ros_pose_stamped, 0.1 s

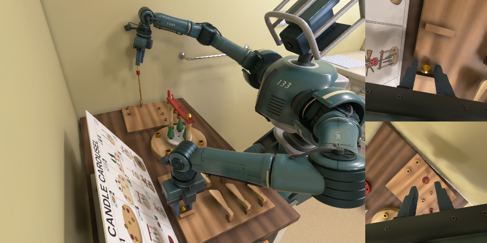R 617 -363 1065, 23 -7 -97, -30 -95 0, 34. L 495 290 826, 0 1 -100, -96 -30 0, 33. Base. Camera 563 660 1388, -13 -82 -55, -99 15 2
right_pose: {position: {x: 0.6170, y: -0.3629, z: 1.0647}, orientation: {x: 0.981, y: -0.152, z: 0.120, w: 0.018}}
right_gripper: {position: 0.0339}
left_pose: {position: {x: 0.4948, y: 0.2899, z: 0.8260}, orientation: {x: -0.805, y: 0.594, z: 0.003, w: 0.004}}
left_gripper: {position: 0.0328}
base: {forward: 0.0000, left: 0.0000, turn_left: 0.000}

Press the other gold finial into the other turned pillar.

right_pose: {position: {x: 0.6170, y: -0.3629, z: 1.0646}, orientation: {x: 0.981, y: -0.152, z: 0.120, w: 0.018}}
left_pose: {position: {x: 0.4942, y: 0.2907, z: 0.8260}, orientation: {x: -0.805, y: 0.594, z: 0.002, w: 0.004}}
left_gripper: {position: 0.0000}
base: {forward: 0.0000, left: -0.0002, turn_left: 0.000}
